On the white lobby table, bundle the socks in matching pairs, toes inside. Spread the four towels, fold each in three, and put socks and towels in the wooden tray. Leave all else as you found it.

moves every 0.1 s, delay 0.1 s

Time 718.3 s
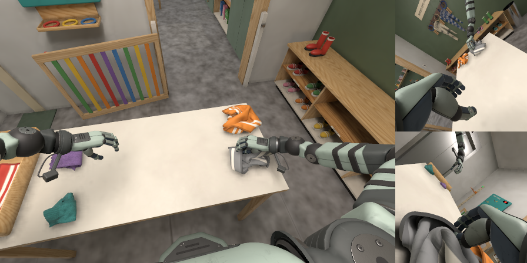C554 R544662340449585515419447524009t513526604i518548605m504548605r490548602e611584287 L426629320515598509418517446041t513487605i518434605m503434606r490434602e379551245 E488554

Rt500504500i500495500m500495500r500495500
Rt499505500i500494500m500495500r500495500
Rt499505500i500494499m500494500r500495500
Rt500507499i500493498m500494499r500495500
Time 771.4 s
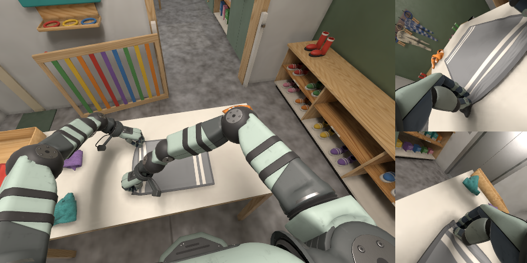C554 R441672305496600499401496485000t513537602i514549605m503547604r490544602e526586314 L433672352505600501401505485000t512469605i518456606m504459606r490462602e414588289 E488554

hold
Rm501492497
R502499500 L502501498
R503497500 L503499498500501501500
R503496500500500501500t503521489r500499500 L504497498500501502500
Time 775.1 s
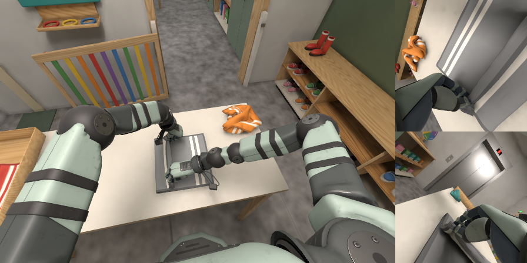C554 R476666310455589493412454487000t515539603i521547606m504544605r490540603e574592313 L469666357452587511413455477000t513468605i517457605m505459606r490462602e449568297 E488554

Rm500492496
L499499499
R498499499 L498500499
L497500499
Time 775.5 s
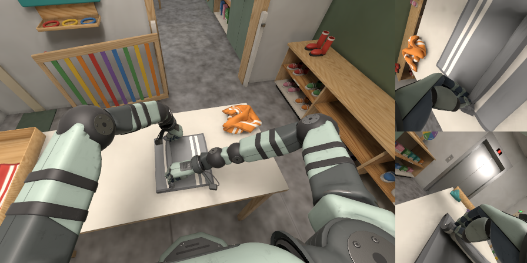C554 R476666310455589493412454487000t513539603i517548606m502543604r490540603e574592313 L469666357452587511413455477000t513468605i517457605m505459606r490462602e448568297 E488554

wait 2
Ri499480491
Rt503522488m502493497
Rt502511494i499489495m501500499r499506501 L500499499t502479490i499508496m499503497r499493501
R500499498t500490501i500507499m501514501r499517501 L500498499t500502498i500490500m498484501r499482501
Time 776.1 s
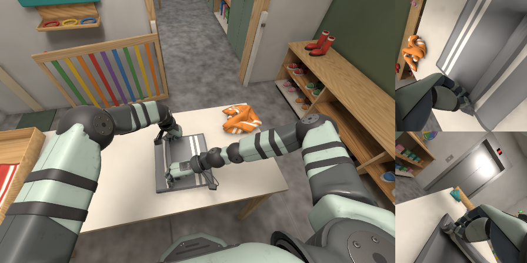C554 R475666310455589493412454487000t513539603i518548606m503543605r490540603e574592313 L468666357452587511413455477000t513468605i517457605m505459606r490462602e448568297 E488554

Rt499474502i500515500m500518501r500523500 L500498499499500500500t500520500i500478501m499479500r498474500
R501499499t499470502i500519499m501523501r500523500 Lt500524500i500481500m499475500r500477499
Rm500515500r501513499 L501499498t500520500i500483499m500486499r501487499
Rt500491500m500508500r501507499 L501499499499500500500t500508499i500493499m500493499r501493499
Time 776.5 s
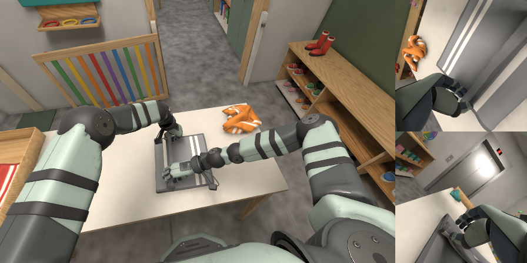C554 R476666310455589493412454487028t513520605i518560606m503560606r489561603e574592313 L468666357452587511413455478030t513481605i517439606m503439606r488439603e449568297 E488554

R500499499i500502500m500502500
R501498499 L500499499
R501497499501500498500 L500497498499500498500
R501497499501500497500 L501496498499501496500
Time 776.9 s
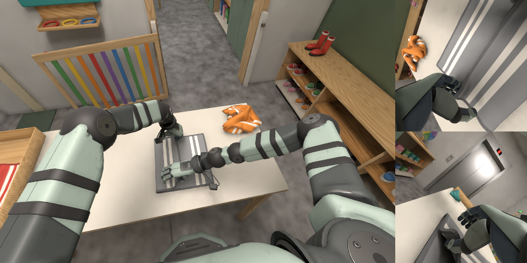C554 R476665310455589493412454487045t513511604i518568605m503568605r490568602e575592313 L469666357452587510414455478045t512489604i517432605m503432605r489432602e449569297 E488554

R501496499501500496500 L500495499499501496500
R501497499501500496500 L500496499499501496500
R501496499501500496500 L501496499500500496500
R501496499500500495500 L501495499499500495500
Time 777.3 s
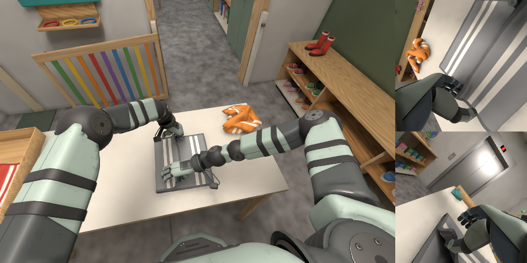C554 R477664310459591494410459486044t513511605i518568605m504568605r490568602e574589313 L470665357457590509411459480045t512490604i517432605m503432605r489432602e447568297 E488554

R500491499501500494500e499490502 L501490499499501493500
R500486499501500492500 L500485499498501491500
R500483499502500491500 L499483499498501490500
R500483499502500490500 L500483499498501490500
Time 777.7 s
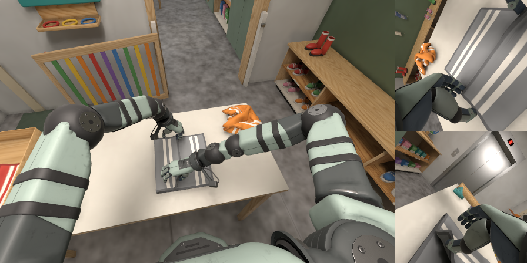C554 R478661310468594495407467486044t513511605i518568605m504568605r490568602e574584314 L470661357466594507407467481045t512490604i517432605m503432605r489432602e442567297 E488554

R500484498501500490500 L500484499498501490500
R500485498501500491500 L500485499498501490500
R500490499501500494500 L499490499
hold
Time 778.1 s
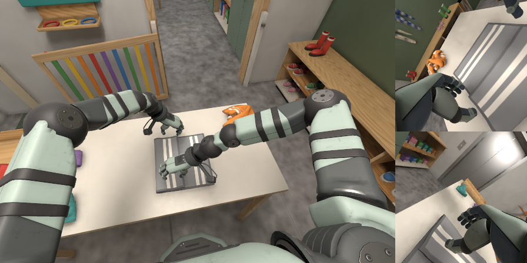C554 R478654310481598497403481486044t513511605i518568605m504568605r490568602e571574316 L471655358480598505403481484045t512490604i517432605m503432605r489432602e436565296 E488554

hold
L501499498
hold
hold
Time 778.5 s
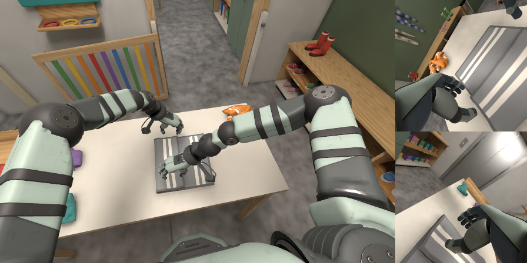C554 R478653310483599498403483486044t513511605i518568605m504568605r490568602e570573316 L471654358481598504403482484045t512490604i517432605m503432605r489432602e435565296 E488554

R515498505501500497500t500503500i500498500m500498500r500498500 L495497495499500495500t500497500i500502500m500502500r501502500
R532496511501500494500t500506500i500495500m500495500r500495500 L491495492499501490500t500494500i500505500m500505500r501505500
R540495514501500492500m500495500 L489494490499501488500m500505500r500505500
R541496514501499492500t500505500i500495500m500495500r500495500e523486490 L490494489498500488500t500495500i500505500m500505500r500505500
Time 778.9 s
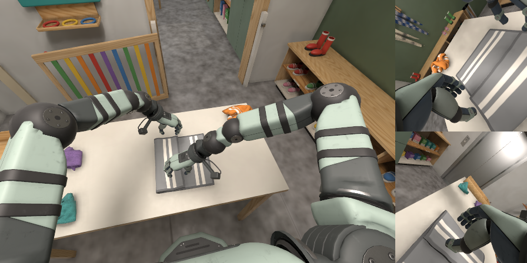C554 R487653313488599498402488486038t513514605i518565605m504565605r490565602e576568314 L469653356490599504402491485039t513486604i517435605m503435605r490435602e428565294 E488554

R540496514502499492500i500499500m500499500r500496500e523488489 L490495489498500488500t500496500i500504500r500504500
R539496517502500492500t501511498i500494499m500497499 L491495487499501489500t500494499i500504499
R530496528t500501500i500498500m500498500 L497496474t500501500i500501500m500501500r500501500
R519497540500500500500t500506499i500496500m500497500 L504497461t500499500i500501500m500501500e478484488
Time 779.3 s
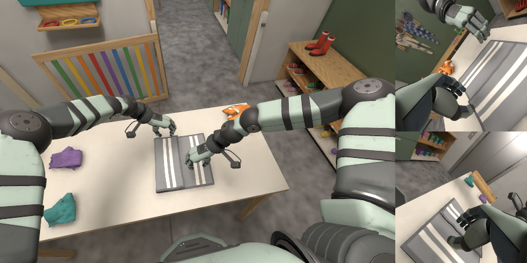C554 R503650320498600500401498485030t513519604i518561605m504562605r490561602e583563310 L466651352505600501401505485030t513482604i517440605m503439605r490439602e419566292 E488554

R515498546499500502500t499496501i500501501m500500501 L508498454499500501500t501492499i500505499m500503499e478483486
R513499547500500502500 L510498453t500500501i501500500m500501500e483485488
R505501539500500501500m500501500 L514501459i500499500
R496503533500500501500 L518503465i500497501
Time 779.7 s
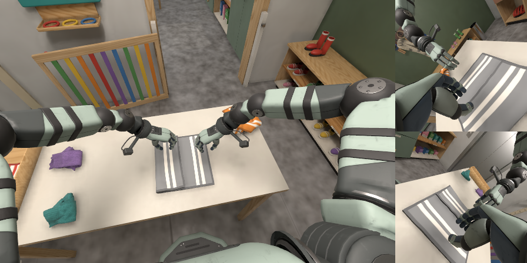C554 R510650338497600500401497485027t513520604i518560606m504560606r490560602e583564310 L469650335506600501401506485023t513477604i517443604m503441605r490439602e410559286 E488554

R491505530 L521505468500500501500t500502500m500499500
R491505530 L522505469
R492504529 L522504469
R492505527 L522505471
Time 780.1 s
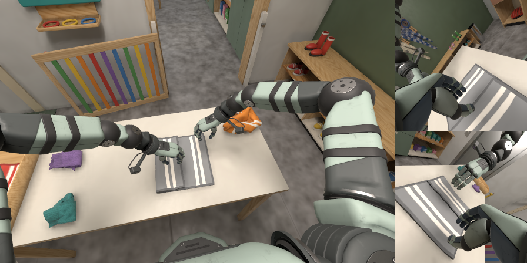C554 R508652352496600499401496485029t512518605i518560606m504561605r490560602e574567314 L477652321504600501401504485029t513481605i517440605m503440605r490439602e410557286 E488554

R493508517 L525508482
R494512507 L529512493
R496513503 L531514500
R496514502 L532515501e523518513
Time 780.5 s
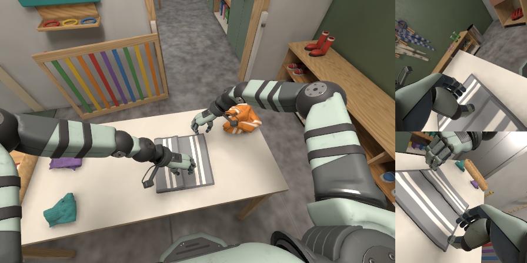C554 R505657360496600499401496485029t512518605i518560606m504561605r490560602e565572317 L490657313504600501401504485029t513481605i517440605m503440605r490439602e419560291 E488554

R496513502 L532514500e524520512
R495513502 L531514500
R495512502 L530514500
R495513501 L529513500
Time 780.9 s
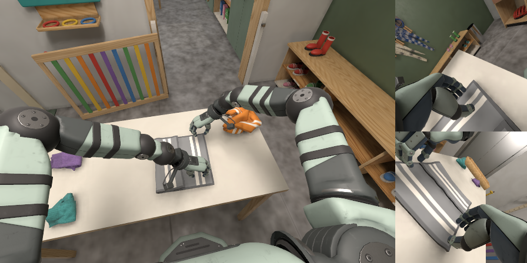C554 R503662362496600499401496485029t512518605i518560606m504561605r490560602e562576318 L501662314504600500401504485029t513481605i517440605m503440605r490439602e426566294 E488554

R497508500 L518508500
L506502499
hold
hold
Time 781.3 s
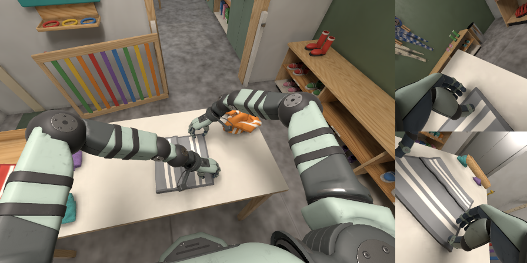C554 R502666362496600499401496485029t512518605i518560606m504561605r490560602e559579318 L510666314504600501401504485029t513481605i517440605m503440605r490439602e433570296 E488554

hold
hold
R500506499 L500506500
R500511499 L500512499
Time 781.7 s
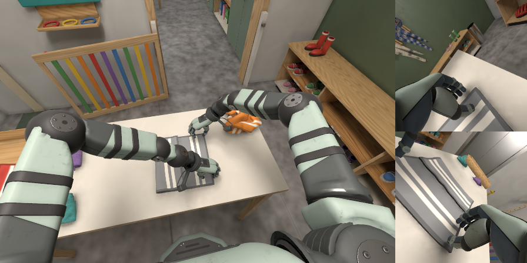C554 R502665362496600500401496485029t512518605i518560606m504561605r490560602e559579318 L510666314504600501401505485029t513481605i517440605m503440605r490439602e434570296 E488554

R500509498 L499510499
R500502499
hold
L500499498
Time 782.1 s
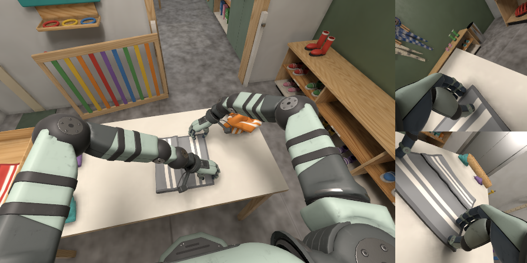C554 R502669362496600499401496485029t512518605i518560606m504561605r490560602e558582318 L509670314504600501401505485029t513481605i517440605m503440605r490439602e434573296 E488554

hold
hold
R499501499 L499500499
R499502499 L499502499
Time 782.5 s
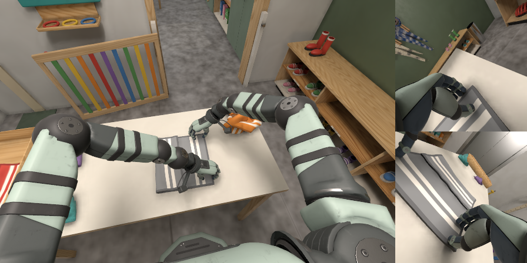C554 R502669362496600500401496485029t512518605i518560606m504561605r490560602e558582318 L510669314504600501401505485029t513481605i517440605m503440605r490439602e434573296 E488554

R499503498 L499503499
R500502498 L500503499
R500502499 L500503499
R500503499 L500503499
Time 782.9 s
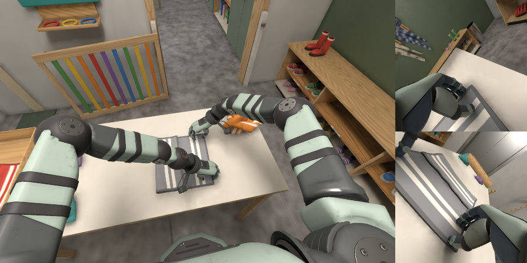C554 R502670362496600499401496485029t512518605i518560606m504561605r490560602e558583318 L510671314504600501401505485029t513481605i517440605m503440605r490439602e435574296 E488554

R499503498 L499503499
R500503498 L499503499
L499503499
hold
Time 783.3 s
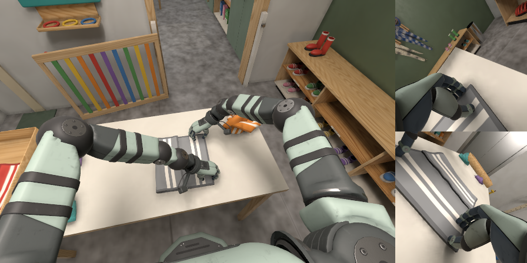C554 R502671363496600500401496485029t512518605i518560606m504560605r490560602e557584318 L510672314505600501401505485029t513482604i517440605m503440605r490439602e435575297 E488554

hold
Rt500504500i500495500m500496500r500496500 Lt500496500i500504500m500503500r500503500
Rt500506500i500493500m500495500r500495500 Lt500495500i500505500m500505500r500505500
Rm500495500r500495500 Li500506500
Rt500506500i500493500m500495500r500495500 Lt500495500i500506500m500505500r500505500
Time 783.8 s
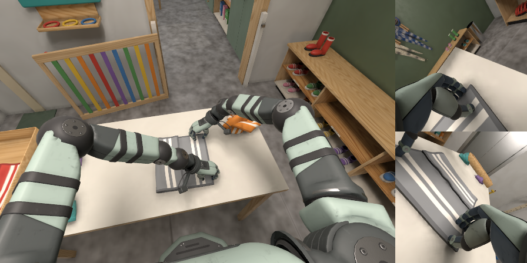C554 R502671363496600500401496485025t512520605i518557606m504558605r490557602e557584319 L510672315504600501401504485026t513481605i517443606m503442605r490441602e435575297 E488554

Rt500505500i500493500m500495500r500495500 Lt500495500i500506500m500505500r500505500
Rt500505500i500492500m500495500r500495500 Lt500495500i500506500m500505500r500505500
Rt500506500i500492499m500495500r500495500 Lt500495500i500506500m500505500r500505500
Rt500507500i500491499m500495500r500495500 Lt500494500i500506500m500505500r500505500
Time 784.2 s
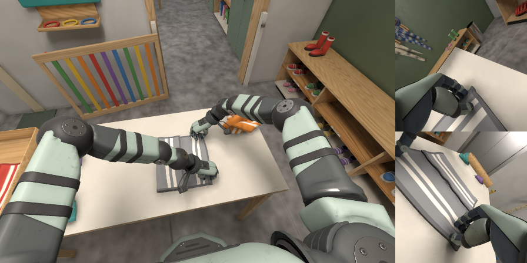C554 R502671363496600500401496485014t512524605i518550606m504552605r490552602e557584319 L510672315504600501401504485016t512477605i517449606m503448605r490447602e435575297 E488554

Rt500507499i500492498m500495500r500495500 Lt500494500i500507500m500505500r500505500
Rt500507499i500493498m500495500r500494500 Lt501493500i500507499m500505500r500505500
Rt500503499m500495500r500494500 Lt501493499i500507498m500505500r500505500
Ri499499500m500494500r500494500 Lt501492499i500506498m500505500r500505500
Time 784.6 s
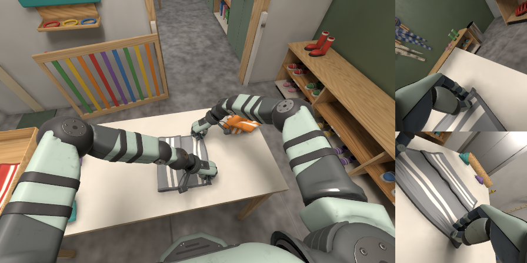C554 R502671363496600500401496485003t512529605i518544606m504546606r490546603e557584318 L510671315504600501401505485006t512473605i517456606m503453605r490453602e435575297 E488554

Rm500494499r500495499 Lt501497499m500506499r500505500
R500503498i499499499 Lm500506499r500505500
Rt501515496i499492497m500497498 Lt501491498i499504499m500503499r500504500
Rt503525490i499486494m500494496 Lt502479493i499509496m501504497
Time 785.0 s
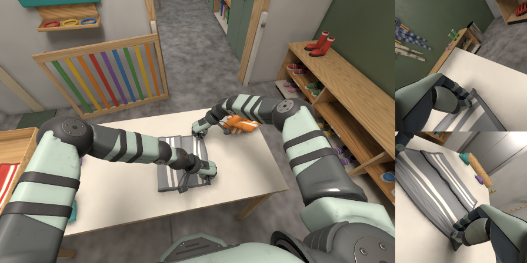C554 R502671363496600500401496485002t512528605i518543606m503542606r490539602e557584319 L510671315505600501401505485002t512473605i518458605m503458606r489460602e435575297 E488554

Rt504532484i498481491m501491494 Lt504469486i498515492m501507495
Lt505466484i498518491m501509495
Rm501491495
Rt504530485
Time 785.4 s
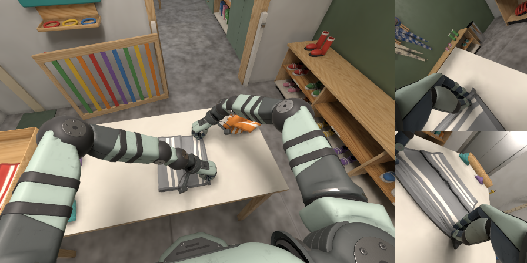C554 R502671363496600500401496485000t513531605i517542605m505543606r490539602e557584318 L510672315504600501401505485000t512470605i518457606m504458605r489461602e435575297 E488554

hold
hold
R498498497500500499500 L498499498500500499500
R496494497501500498500 L495494497
R491488496502500496500 L490488497500500497500
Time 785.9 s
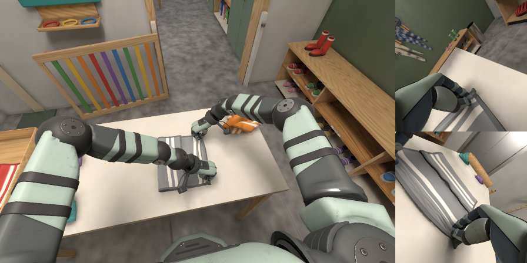C554 R502671363497600500401497485000t513531605i518542606m506543606r490539602e557583318 L509671314505600501401505485000t512469605i518457606m504458605r489461602e434574296 E488554

R486482496504500494500 L487483496501500496500
R484480495504500493500e490484502 L484481496501500495500
R484481495504500493500 L484482496500500495500
R483483495504500492500 L484483497500500494500
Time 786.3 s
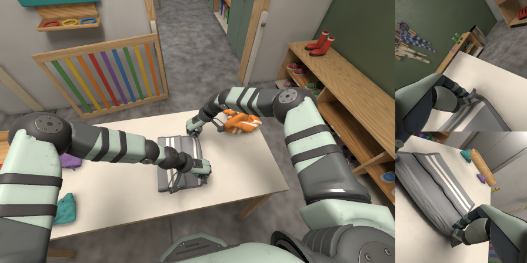C554 R497664362505600505401506485000t513531605i518542606m506543606r490539602e555576319 L504664313511599502402511485000t512469605i518457606m504458606r489461602e427570295 E488554

R482484496505501492500 L483483497501500494500
R481484496505501491500 L481484496502500493500e471498488
R481485495505501491500 L481486495501500493500e471501487
R480491494505501492500 L480491495501500492500
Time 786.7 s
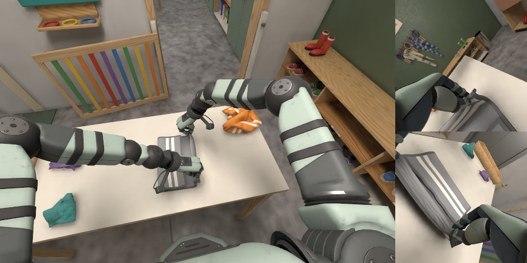C554 R488656360519597512403521487000t513531605i518542606m506543606r490539602e546567318 L496657312521598503403522485000t512469605i518457606m504458606r489462602e413567289 E488554

R480497495505501493500 L480496496501500492500
R480500495505501493500 L479500496501500492500
R480500496505501493500 L480501496501500492500
R483502496504501494500 L483503496501500494500
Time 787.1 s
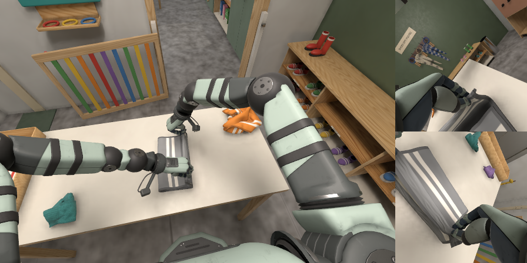C554 R481656359528594518405530490000t513531605i518542606m506543606r490539602e538565317 L488656311531595505406532485000t512469605i518456606m504458606r490462602e405569285 E488554

R487504496504501495500 L487505497501500495500
R490506496503501496500 L489506498501501496500
R490506497502500497500 L490506498501500496500
R490506497502500497500 L490505498500500496500
